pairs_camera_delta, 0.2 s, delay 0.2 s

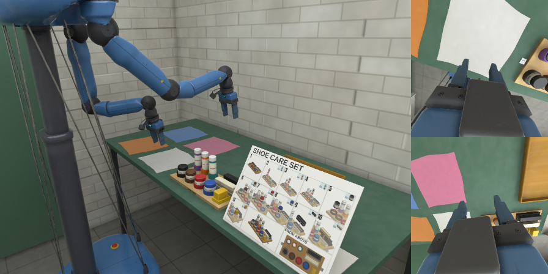R 132 -118 1594, 16 89 43, 64 23 -73, 64. L -247 23 1609, 17 86 48, 73 22 -64, 49. Base. Camera 680, -3 -94 -33

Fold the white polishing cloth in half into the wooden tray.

R: position x=-56 y=+22 z=+2 rotation rx=-1.6 ry=-12.4 rz=-3.6 grip=-4 | L: position x=-3 y=+0 z=+20 rotation rx=+0.4 ry=+13.3 rz=+6.9 | base forward=+0 left=+0 turn_left=+0.0
